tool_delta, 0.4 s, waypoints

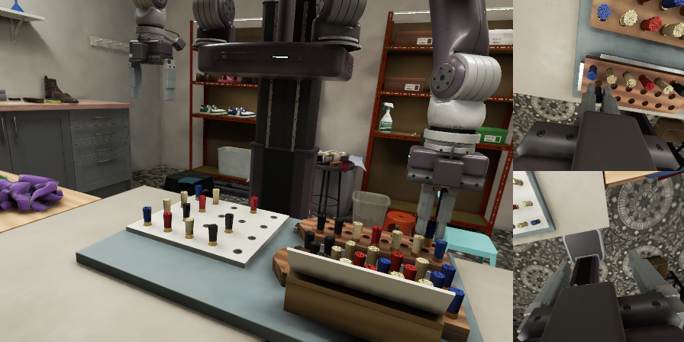R -261 22 778, 0 100 0, -91 0 42, 94. L 286 189 436, 0 100 0, -91 0 41, 13. Base. Camera 270, 2 25 97, 100 -6 0

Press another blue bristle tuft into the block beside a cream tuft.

R500500500 L500500507500500500487 B500500500
